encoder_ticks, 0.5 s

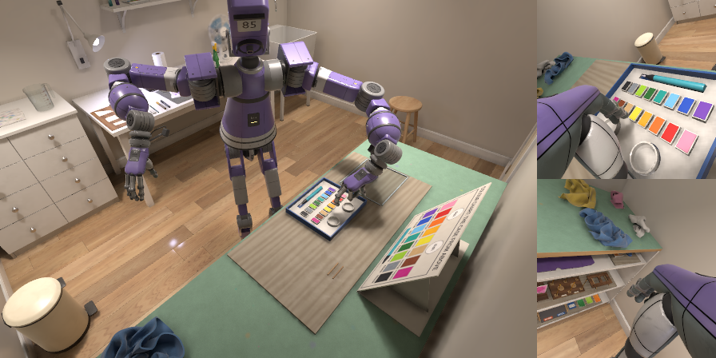R joints 85 116 -80 135 -123 52 -121, 312 -451 187, 0 0 -100, 91 -43 0, 96, tips 15 -12 123, 21 106 124, 4 106 125, -13 107 122. L joints 85 57 -82 78 117 -66 -79, 482 260 72, 1 1 -100, -4 100 1, 96, tips 15 11 123, 23 -103 125, 6 -104 126, -10 -40 66. Torso joints 494. Base. Camera 1157 -237 854, -73 19 -65, 28 96 -3
3012,3370,1138,3580,653,2641,675,96,15,-12,123,21,106,124,4,106,125,-13,107,122,3015,2698,1119,2939,3379,1303,1150,96,15,11,123,23,-103,125,6,-104,126,-10,-40,66,494,0,0,2048

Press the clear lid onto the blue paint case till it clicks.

3012,3371,1138,3581,653,2641,675,96,15,-12,123,21,106,124,4,106,125,-13,107,122,3006,2735,1121,2984,3367,1354,1219,77,15,-5,124,24,-93,125,7,-94,125,-10,-40,66,494,0,0,2048
